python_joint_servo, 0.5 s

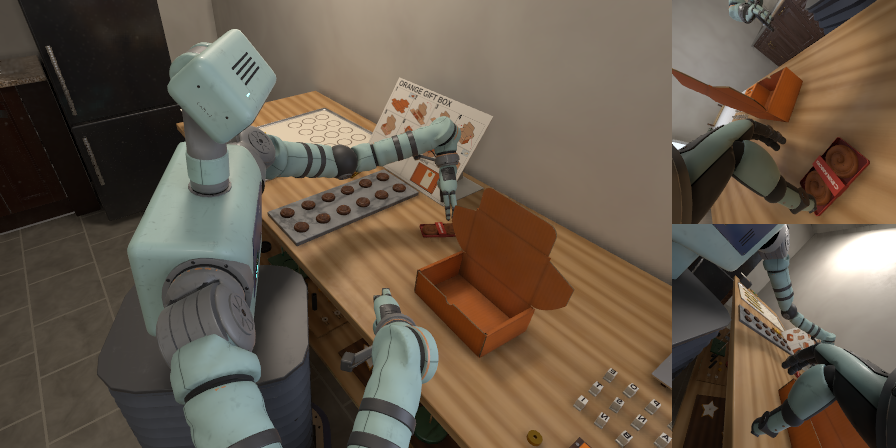R joints 31 70 -29 138 115 -53 -15, 316 -107 142, 3 37 -93, 8 92 37, 72, tips 13 -3 105, 17 81 106, 3 81 105. L joints 53 43 -8 60 123 -123 -44, 573 324 89, 14 -1 -99, 4 100 0, 72, tips 13 3 104, 18 -82 105, 3 -81 105. Torso joints 260. Base. Camera 197 -600 757, 6 79 -61, 100 -8 0
right.servo_j([0.548, 1.230, -0.501, 2.411, 2.002, -0.920, -0.262])
right.gripper.move(0.072)
right.move_thumb(0.013, -0.003, 0.105)
right.move_index(0.017, 0.081, 0.106)
right.move_middle(0.003, 0.081, 0.105)
left.servo_j([0.932, 0.757, -0.138, 1.040, 2.141, -2.138, -0.766])
left.gripper.move(0.072)
left.move_thumb(0.013, 0.003, 0.104)
left.move_index(0.018, -0.082, 0.105)
left.move_middle(0.003, -0.081, 0.105)
torso.move(0.260)
base.move(0.000, 0.000, 0.000)

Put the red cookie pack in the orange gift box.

right.gripper.move(0.071)
right.move_index(0.017, 0.081, 0.105)
right.move_middle(0.003, 0.081, 0.106)
left.servo_j([0.880, 0.704, -0.117, 0.980, 2.036, -2.061, -0.901])
left.move_index(0.018, -0.082, 0.106)
left.move_middle(0.003, -0.082, 0.105)
